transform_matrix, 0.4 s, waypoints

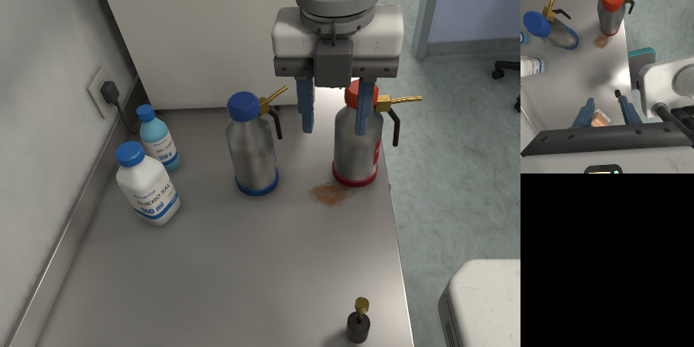R 181 391 325, -1 0 -100, -13 -99 0, 46. Camera -150 416 622, 65 13 -75, 6 -99 -12
matrix: 0.992 -0.130 -0.006 0.181 -0.130 -0.992 -0.003 0.391 -0.006 0.004 -1.000 0.325; gripper: 0.046

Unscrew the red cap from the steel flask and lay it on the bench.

matrix: 0.956 -0.292 -0.002 0.324 -0.292 -0.956 -0.004 0.348 0.000 0.005 -1.000 0.307; gripper: 0.034
